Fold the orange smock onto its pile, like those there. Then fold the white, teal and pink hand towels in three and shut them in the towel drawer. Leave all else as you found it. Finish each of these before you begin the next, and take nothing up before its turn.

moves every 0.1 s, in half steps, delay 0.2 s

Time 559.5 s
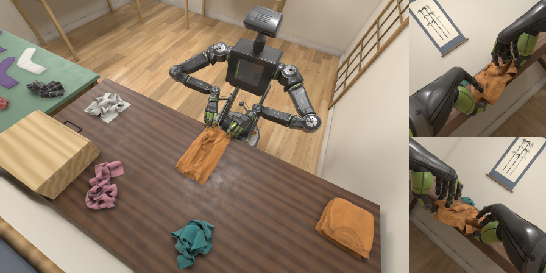C556 R524716419488571430489429430017t515537626i521586625m504553627r487550622l473549610e466695510 L549717406447571454554570546041t515484624i521448626m504408625r488453622l472451610e653684400

Lt502471494i498512495m501508500r500482500l500482500
Rm500497498 Lt504458486i497520490m501513499
Rt501510496i500495500m501494497r500511500l499507500 Lt504460482i498522488m500514498r500495500l501492499
Rt503526488i500484499m501487494r500513500l500513500 Lt504465483i497525487m500512498r500502500l500501499
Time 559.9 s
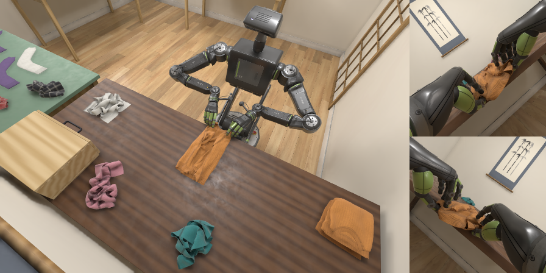C556 R524716419488571430489429430015t515541626i521586625m503555627r487547621l473549610e466695510 L549717406447571454554570546023t516470623i520452625m504413625r487439622l472439610e653684400

Rt505540478i499476497m502482492 Lt505468484m500508499r500506500l500505500
Rt504537481i499482498m502483493 Lt506469485m500505500r500506500l500505500
Rt501521489i500492499m503486494r500501500 L501500498t508470485m500505500r500506500l500506500
Rt499513493i500491498m503492496r500499500l500500499 Lt509470484m500504499
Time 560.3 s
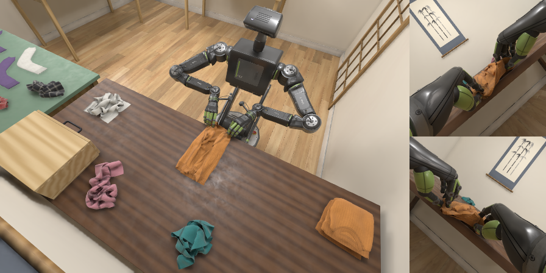C556 R524716419488571430489429430000t519560619i521575625m502548625r487560621l473561610e466695511 L549717406447571454554570546006t511459620i522449626m504428623r487441622l472438609e653684400

Rt500516490i500488497m502491495l500499500 Lt509471484m500504499r500504499l500504500
Rt497515492i499488498 Lt510471484l500503500
Rt496507496i499492499m500492496 Lr500502500
Rt496505498i499493499m500493497r500499500l500499500 Lm500502500r500502500l500502500
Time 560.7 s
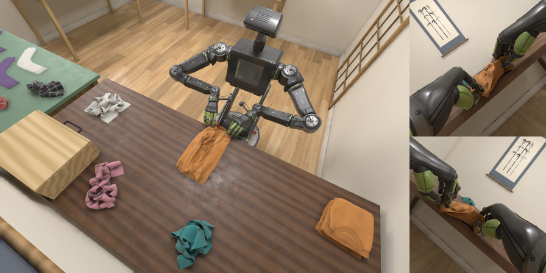C556 R524716419488571430489429430000t522562619i522576625m505548626r487559621l473561609e466695510 L550717406447571454554570546000t508454619i522449626m504431623r487445622l472443609e653684400

Rt496507497i499491499m500492497 Lt512479488m500502500r500502500l500502500
Rt496511494i499489498m500491496 Lt512482490i496521488m500503499
Rt497515491i499486498m501490495r500499500l500499500 Lt511486492m500503499r500501500
Rt498519488i499483497m502490494 Lr500501500
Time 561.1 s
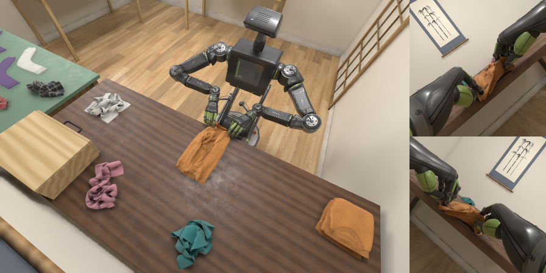C556 R524716419489571430489429430000t521562619i521577625m504547626r487558621l473560609e466695510 L549717405446571454554571546000t508440613i521458623m504433623r487448621l472446609e653684400

Rt499522485i499481496m502490494 Lt511489494
Rt500525482i500479495m502490494
hold
hold
Rm501490494 Ll500501500
